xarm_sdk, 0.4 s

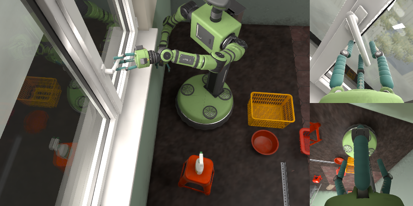R 309 -210 794, 0 0 -100, 0 -100 0, 102. L 746 52 1533, 91 -39 13, -24 -24 94, 44. Camera 955 741 2463, -21 -40 -89, -79 61 -9
right.set_servo_cartesian([309.3, -210.2, 793.9, 179.7, 0.1, 0.0])
right.set_gripper_position(849)
left.set_servo_cartesian([745.6, 52.4, 1533.2, 81.9, -18.0, 69.4])
left.set_gripper_position(369)

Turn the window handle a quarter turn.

right.set_servo_cartesian([308.6, -213.4, 792.5, 180.0, 0.0, 0.0])
right.set_gripper_position(850)
left.set_servo_cartesian([741.0, 38.2, 1580.4, 81.2, 2.7, 66.5])
left.set_gripper_position(340)
